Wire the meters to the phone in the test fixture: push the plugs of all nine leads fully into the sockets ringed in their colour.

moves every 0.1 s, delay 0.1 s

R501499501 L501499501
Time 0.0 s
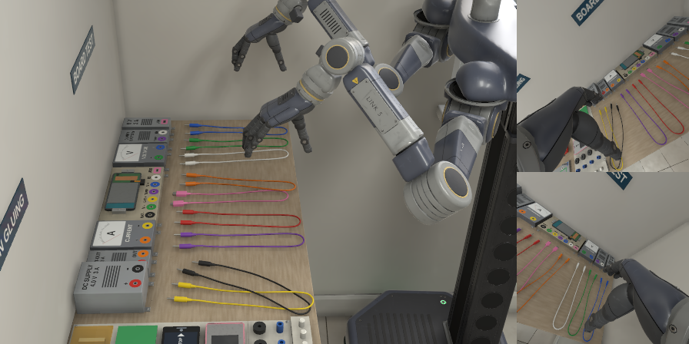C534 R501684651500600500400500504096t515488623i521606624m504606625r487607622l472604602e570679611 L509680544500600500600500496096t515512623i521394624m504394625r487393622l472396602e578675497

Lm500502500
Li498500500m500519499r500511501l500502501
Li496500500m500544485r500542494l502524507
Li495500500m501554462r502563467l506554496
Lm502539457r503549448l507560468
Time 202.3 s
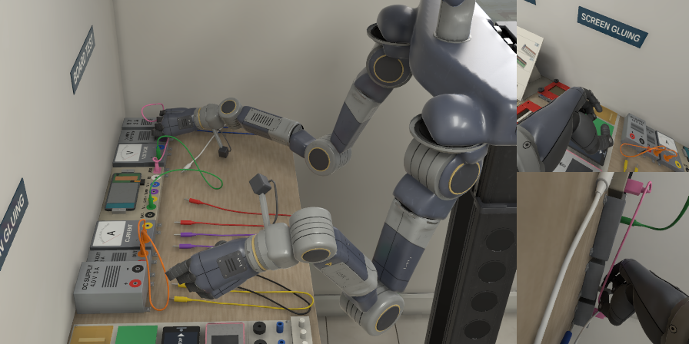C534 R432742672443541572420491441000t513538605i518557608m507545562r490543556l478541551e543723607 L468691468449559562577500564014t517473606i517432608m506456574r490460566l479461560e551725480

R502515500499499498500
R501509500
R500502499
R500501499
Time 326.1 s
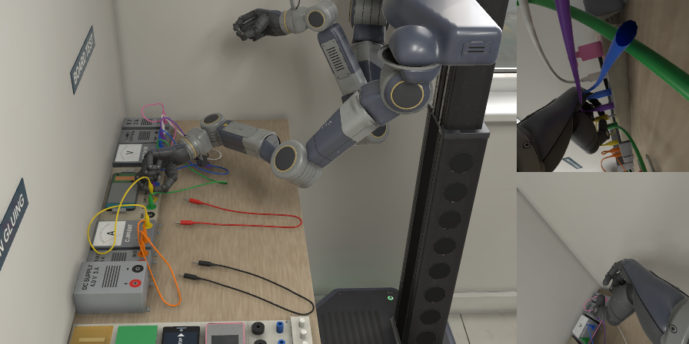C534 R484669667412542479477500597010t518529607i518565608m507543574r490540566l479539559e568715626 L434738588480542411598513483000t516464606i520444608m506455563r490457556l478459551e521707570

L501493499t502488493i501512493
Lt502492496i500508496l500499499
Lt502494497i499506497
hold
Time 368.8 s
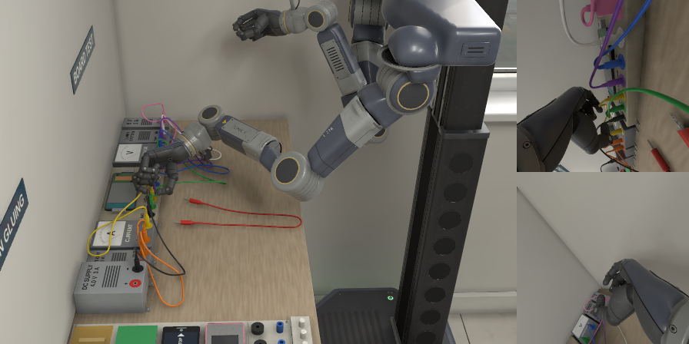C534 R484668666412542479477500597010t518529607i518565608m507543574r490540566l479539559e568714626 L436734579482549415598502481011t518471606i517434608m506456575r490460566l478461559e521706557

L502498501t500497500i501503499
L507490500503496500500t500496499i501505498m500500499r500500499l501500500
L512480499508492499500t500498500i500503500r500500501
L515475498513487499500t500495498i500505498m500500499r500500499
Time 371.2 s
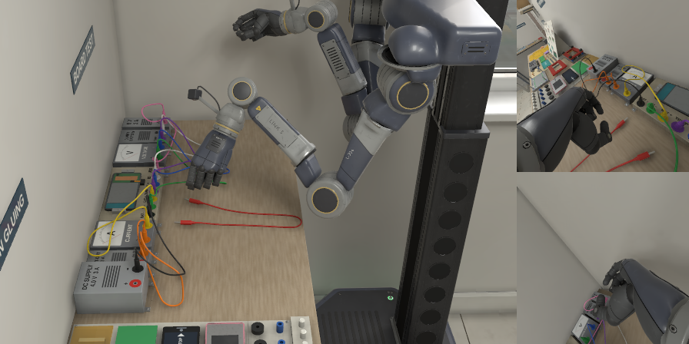C534 R484668666412542479477500597010t518529607i518565608m507543574r490540566l479539559e568714626 L465725574467594509528501596006t518468606i518438607m507457575r490460567l479461560e543723562

L515521499505482516500
L514525500503485514500
L512524500502488512500
L508518500501492508500
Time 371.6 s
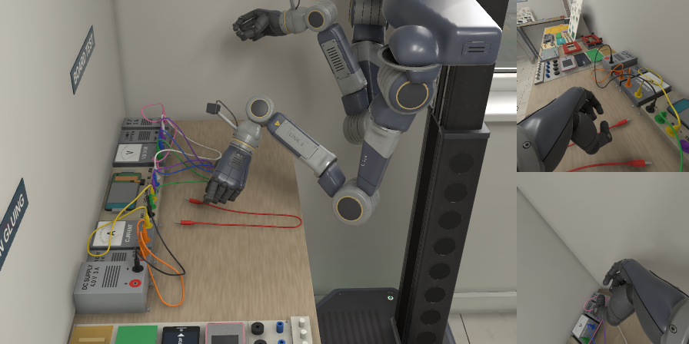C534 R484668666412542479477500597010t518529607i518565608m507543574r490540566l479539559e568714626 L469733574448586505507499600006t518468606i518438607m507457575r490460567l479461560e555727564

L505511500500495505500
hold
hold
hold
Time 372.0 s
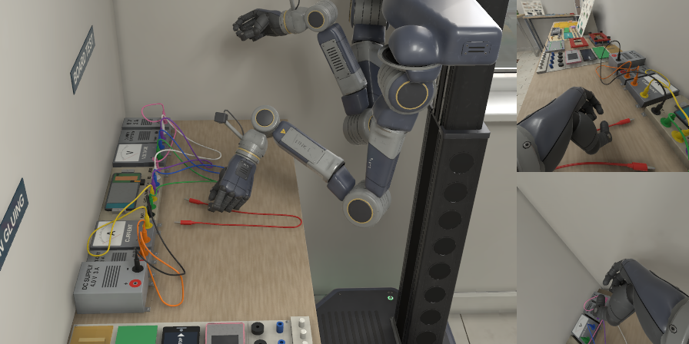C534 R484669666412542479477500597010t518529607i518565608m507543574r490540566l479539559e568714626 L471737573443582502501499600006t518468606i518438607m507457575r490460567l479461560e561729564

L491506500500500497500
L480513500500500493500
L471519500500501489500
L467523500501502488500e463488498
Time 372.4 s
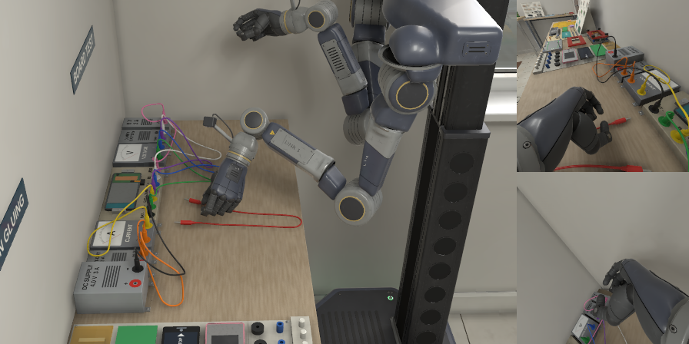C534 R484668666412542479477500597010t518529607i518565608m507543574r490540566l479539559e568715626 L465741573449586502501499600006t518468606i518438607m507457575r490460567l479461560e556728564

L476522500501502492500
L490519499500501496500
L499514500
L501508501
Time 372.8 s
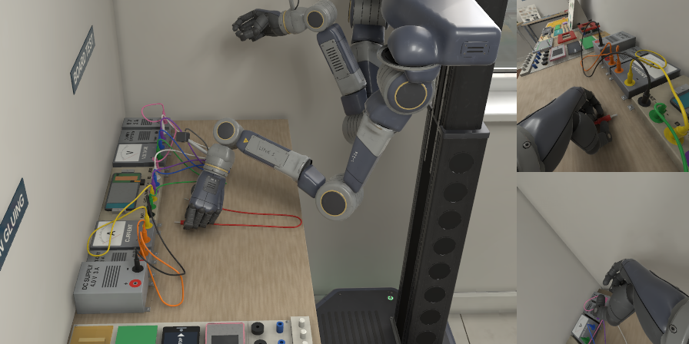C534 R484669666412542479477500597010t518529607i518565608m507543574r490540566l479539559e568715626 L457752573458591503503498600006t518468606i518438607m507457575r490460567l479461560e546724564

L501504501
L501501500
Li499500501
hold
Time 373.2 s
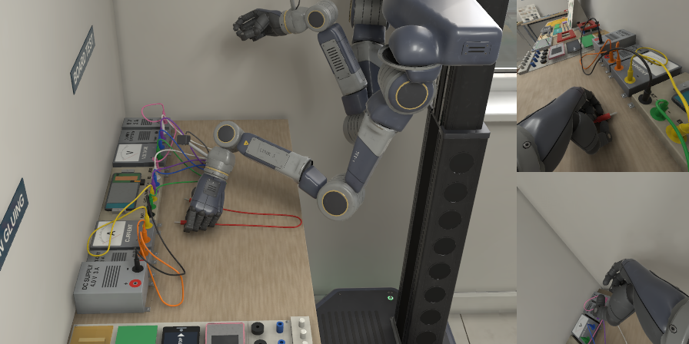C534 R484668666412542479477500597010t518529607i518565608m507543574r490540566l479539559e568715626 L457752573458591503503498600006t518468606i518438607m507457575r490460567l479461560e546725564

Lt500496500i500503501
Lt500495500i501504501
Li501504500
Lt499500500i500505500
Lt500498498i500504498m500500499r500500499l500500499
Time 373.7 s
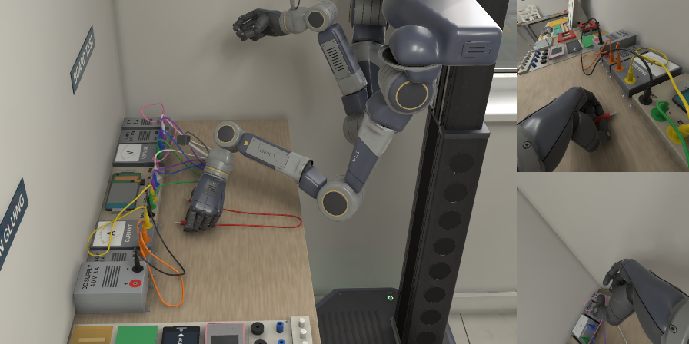C534 R484668666412542479477500597010t518529607i518565608m507543574r490540566l479539559e568715626 L457752573458591503503498600001t518464606i519441608m507457575r490460567l479461560e546725564

Lt501493495i501508495m500500497r500500497l500500497
Lt502487493i502511493
L501496501t502489494m500500497r500500497l501500497
L501492501t501488494i502511495m500500497r500500497
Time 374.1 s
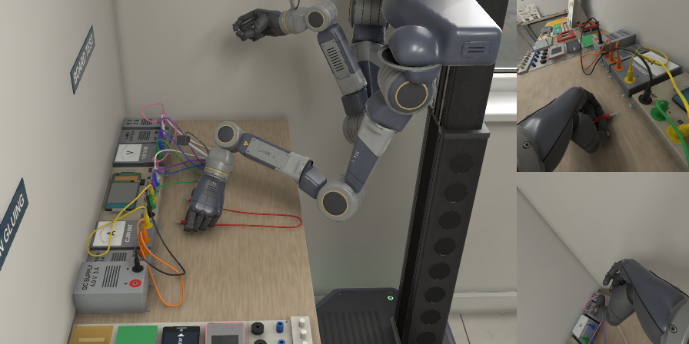C534 R484669666412542479477500597010t518529607i518565608m507543574r490540566l479539559e568715626 L457753573458591503503498600000t518464605i519443606m507456572r490460564l479461557e546725564

L501489500t501492497i502508497m500500497r500500497l501499498
L501489500t501496498i501504498m500500497r500500497l500500498
L500490500m500500497r500500497l500500498
L500493500i500505498m500500497l500500498
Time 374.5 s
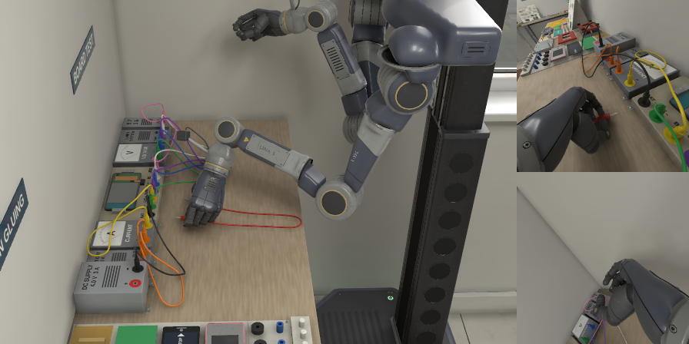C534 R484669666412542479477500597010t518529607i518565608m507543574r490540566l479539559e568715626 L457749573458591503503498600000t518464606i519443607m507456568r490460561l479460555e545724564

L501496500m500500497r500499497l500499498
hold
Lt500494498m500499498l500499498
Lm500499498r499499499
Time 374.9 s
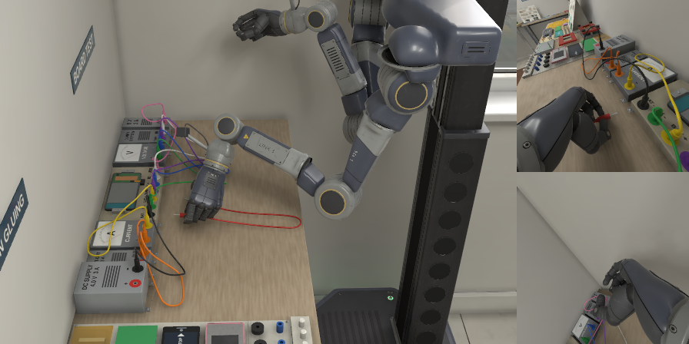C534 R484669666412542479477500597010t518529607i518565608m507543574r490540566l479539559e568715626 L457747573458591503503498600000t518464606i519443608m507456565r491459557l479459552e545724564

L501498500
L500489499500504496500
L498478497499510491500t501494497i501506497r500498499l500499500
L496466496498515487500
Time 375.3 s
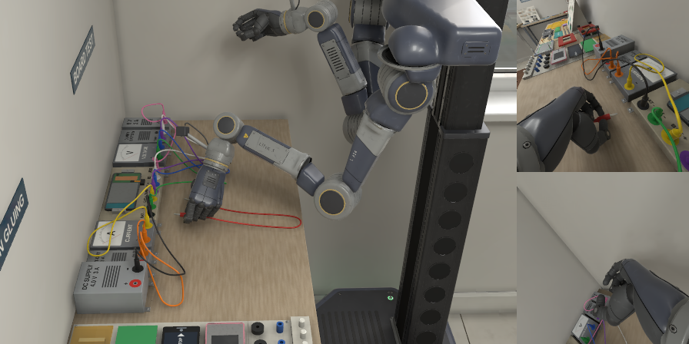C534 R484669666412542479477500597010t518529607i518565608m507543574r490540566l479539559e568715626 L457745573460592504505498600000t517464606i518443608m507455563r490458556l478459551e544724564

L495459495496518484500
L494458493494520482500
L493461492493520482500e466475489
L491468489492520483500
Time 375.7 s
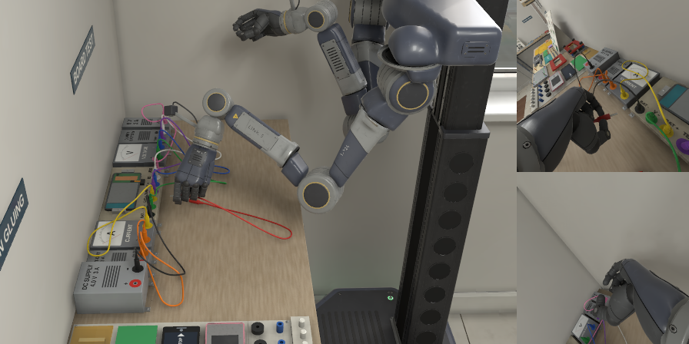C534 R484669666412542479477500597010t518529607i518565608m507543574r490540566l479539559e568715626 L455728570487599505534500594000t517464606i518443608m507455563r490457556l478458551e529714560

L490476484491520484500
L489483481490520484500
L487487480490520485500
L487490478489520486500
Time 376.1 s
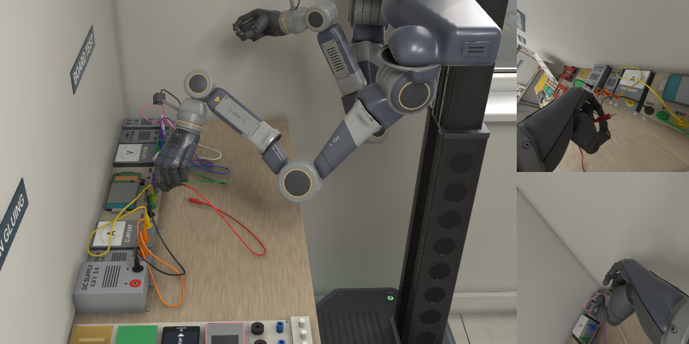C534 R484669666412542479477500597010t518529607i518565608m507543574r490540566l479539559e568715626 L451719564509599493557501582000t517464606i518443608m507455563r490457556l478458551e521707556

L488492478487520488500t501493497
L488492478485521489500t502492496i502507496
L488492478485521490500t502490495i502509495
L488493479484520491500t502489494i502510494
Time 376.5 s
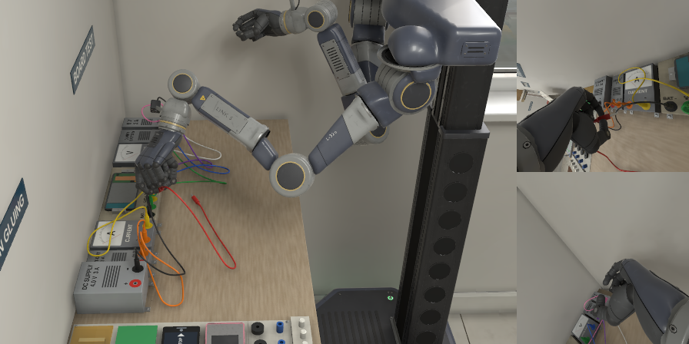C534 R484669666412542479477500597010t518529607i518565608m507543574r490540566l479539559e568715626 L445714551523591466582501558000t518464606i519443608m507455563r490457556l478458551e517700549

L489493479483520492500t502488493i502511493
L490493478483520494500t502487493i502513493
L490493478483520495500i499512492
L491494478482520496500i498512492e510501479
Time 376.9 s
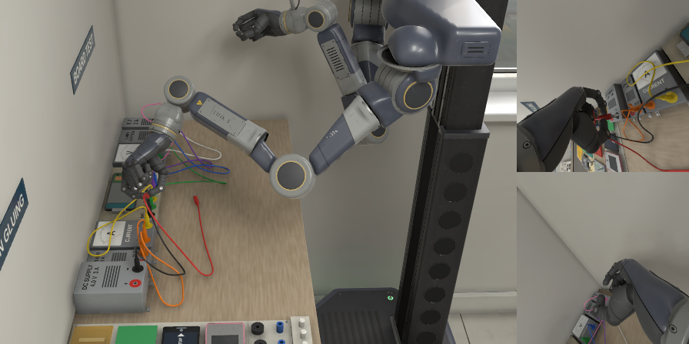C534 R484669666412542479477500597010t518529607i518565608m507543574r490540566l479539559e568715626 L440711542520578441594502534000t517464606i524444608m507455563r490457556l478458551e518699545

L492497479482520498500e515504477
L495508480482519499500
L498521483483518500500t501491495i502509494
L501532488486515501500t501493496i501508495
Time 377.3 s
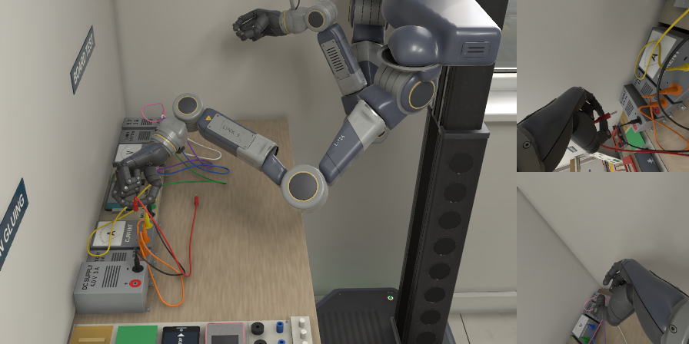C534 R484668666412542479477500597010t518529607i518565608m507543574r490540566l479539559e568714626 L435711532502559419600503504000t518464606i518443608m507455563r490457556l478458551e524701535

L504538494490511501500t501495498i501506497
L505534497493508501500
L505526498495506501500
L503515499497504501500
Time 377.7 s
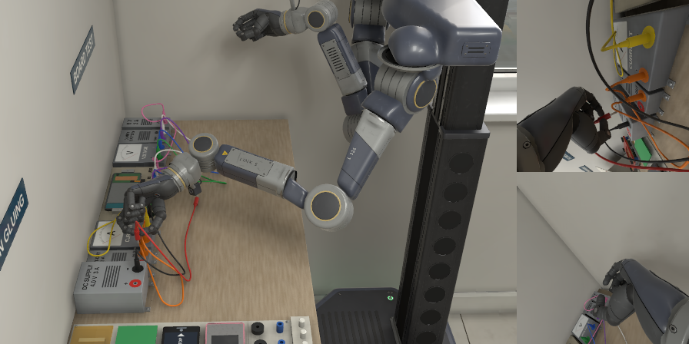C534 R484668666412542479477500597010t518529607i518565608m507543574r490540566l479539559e568715626 L435725527486544411599503485000t518464606i518443608m507455563r490457556l478458551e537709532

L502507500
hold
hold
hold
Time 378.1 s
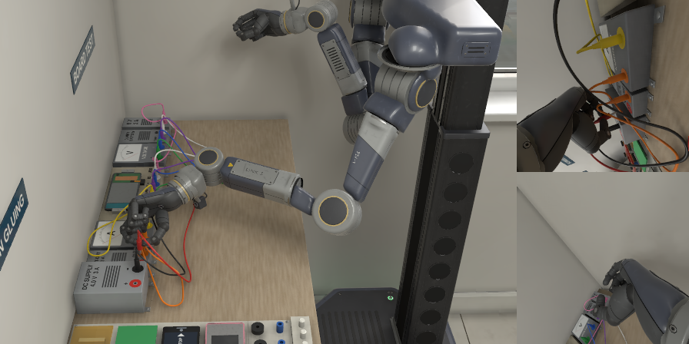C534 R484669666412542479477500597010t518529607i518565608m507543574r490540566l479539559e568715626 L436730527482542411598503482000t518464606i518443608m507455563r490457556l478458551e540712532

hold
hold
L501498501
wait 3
L500506501496500498500e496497499
L500513502493500496500
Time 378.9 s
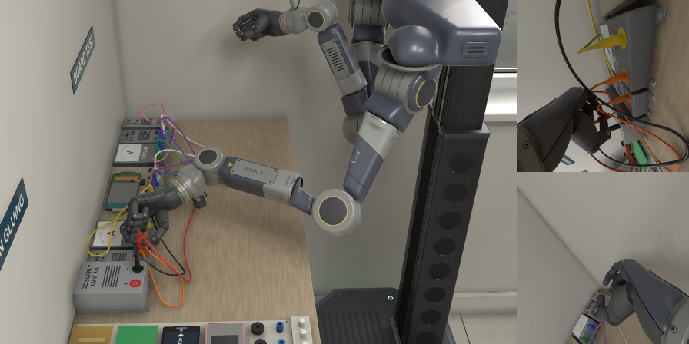C534 R484668666412542479477500597010t518529607i518565608m507543574r490540566l479539559e568715626 L436730527482542411598503482000t518464606i518443608m507455563r490457556l478458551e540712532

L500513502494500496500
L500510502496500497500t500494497i501507496
L501508502t500491496i502509495
L501507502t500490495i502510494
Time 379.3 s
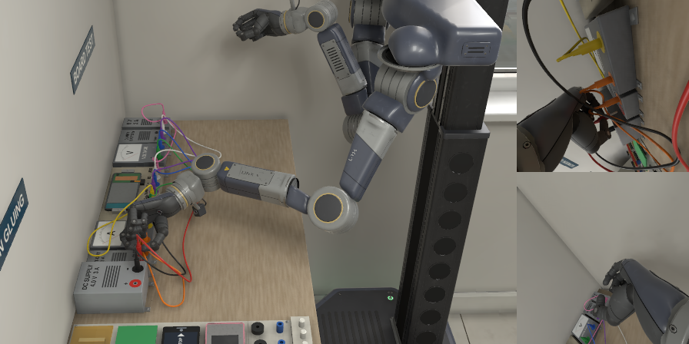C534 R484668666412542479477500597010t518529607i518565608m507543574r490540566l479539559e568714626 L435734527484535408598497482000t518464606i518443608m507455563r490457556l478458551e538711533

L502506503t501489494i502511493
L503505504t501487493i502513492
L502504502t502486492i503514491
L500504499
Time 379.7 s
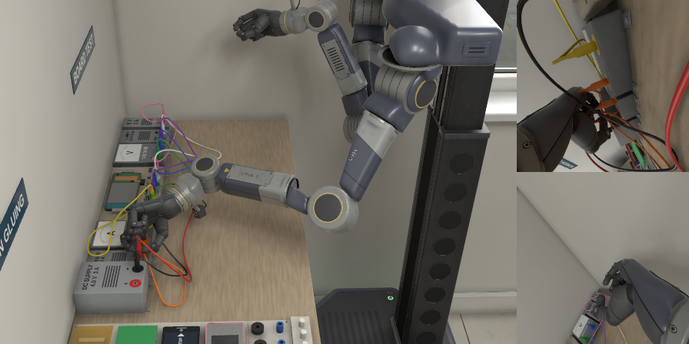C534 R484668666412542479477500597010t518529607i518565608m507543574r490540566l479539559e568715626 L436735527484536408598497482000t518463606i521443608m507455563r490457556l478458551e538711533

L500504501
L502505504
L503505504
L502505502
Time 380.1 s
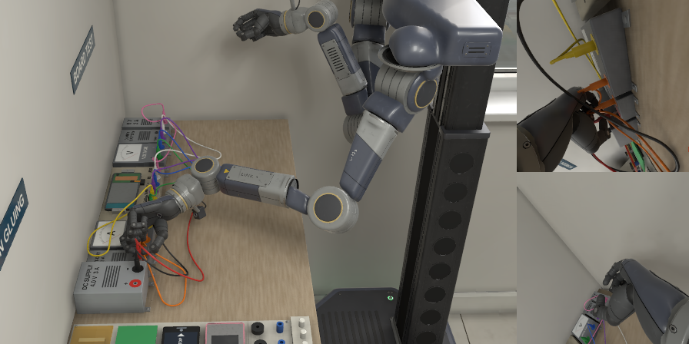C534 R484668666412542479477500597010t518529607i518565608m507543574r490540566l479539559e568715626 L435736527484536408598497482000t518463606i519443608m507455563r490457556l478458551e538711533

hold
hold
hold
L502496502
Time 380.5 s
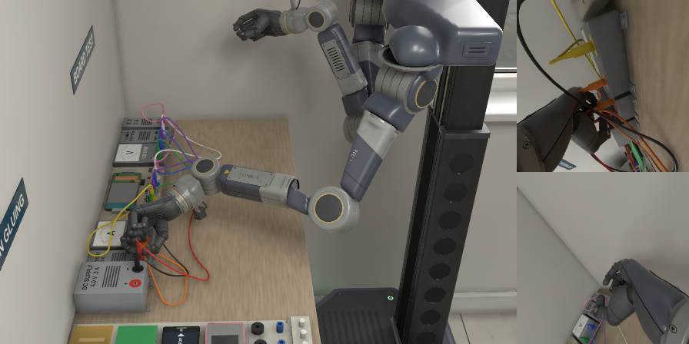C534 R484668666412542479477500597010t518529607i518565608m507543574r490540566l479539559e568715626 L435736527484537408598497482000t518463606i519443608m507455563r490457556l478458551e538711533

L502489503
L501489502
L501492502
Lt501490495i502510494
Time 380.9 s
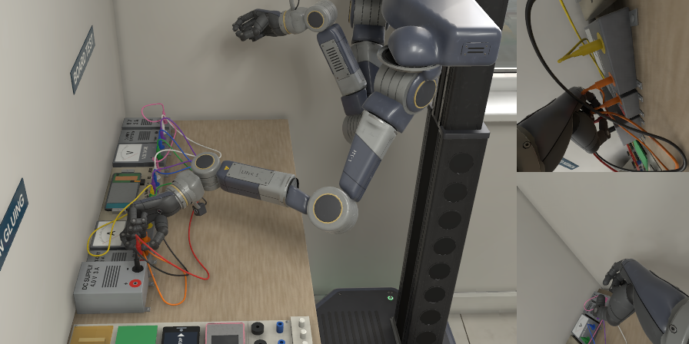C534 R484669666412542479477500597010t518529607i518565608m507543574r490540566l479539559e568715626 L435733527484536408598496482000t518463606i519443608m507455563r490457556l478458551e538711533

Lt501494497i501507496
L501499501499500500500
hold
hold
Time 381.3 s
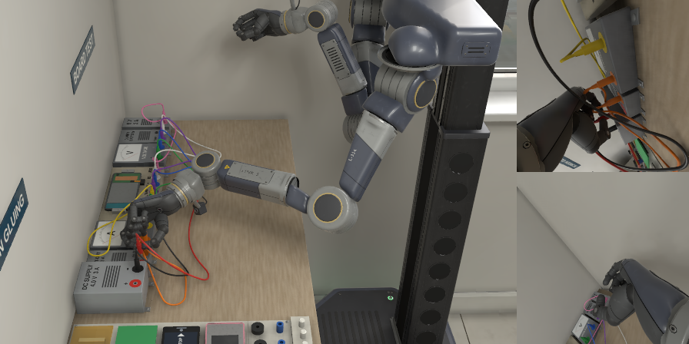C534 R484668666412542479477500597010t518529607i518565608m507543574r490540566l479539559e568714626 L436733527484535407598496482000t518464606i519443608m507455563r490457556l478458551e537711533

L501499500
hold
hold
L501501500500500501500
L501505500501500503500
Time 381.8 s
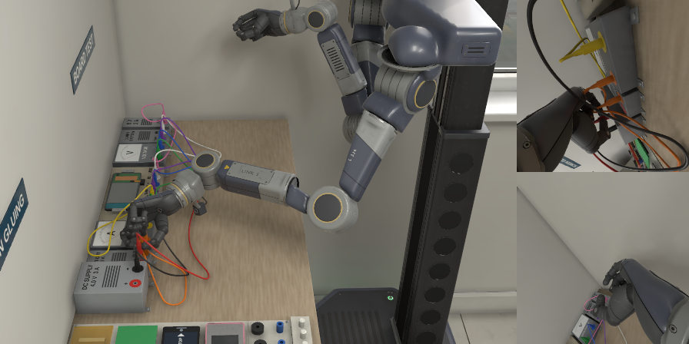C534 R484668666412542479477500597010t518529607i518565608m507543574r490540566l479539559e568714626 L435733527484534407598496482000t518464606i519443608m507455563r490457556l478458551e538711533

L501506499501501504500
L501504499500501503500
L501504500500500502500
L501505500t501492496i502509495
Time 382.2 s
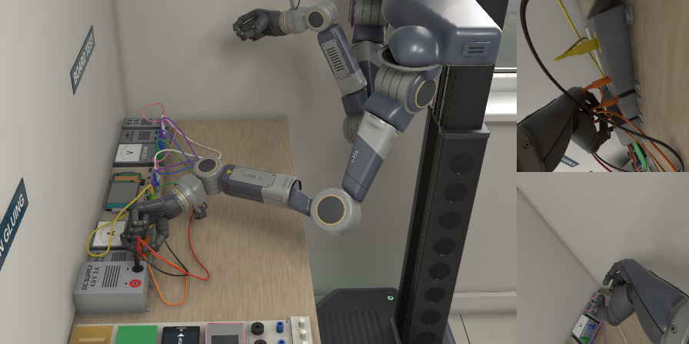C534 R484668666412542479477500597010t518529607i518565608m507543574r490540566l479539559e568714626 L435734527482535408598501481000t518464606i519443608m507455563r490457556l478458551e539712533

L501505502t501490495i502510494
L502504504t501489494i501511493
L501503503t501487493i501513492
L500503500t502486492i503514491
